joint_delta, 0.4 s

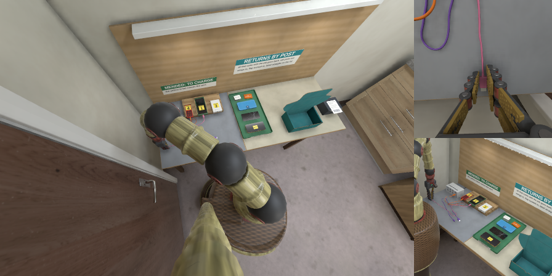R joints -62 53 26 77 0 25 -47, 318 551 20, 0 -1 -100, -94 -33 0, 14. Torso joints 410. Base. Camera 31 209 1054, 36 4 -93, 14 -99 1

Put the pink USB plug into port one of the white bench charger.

R519468483503503545605486 B500500500
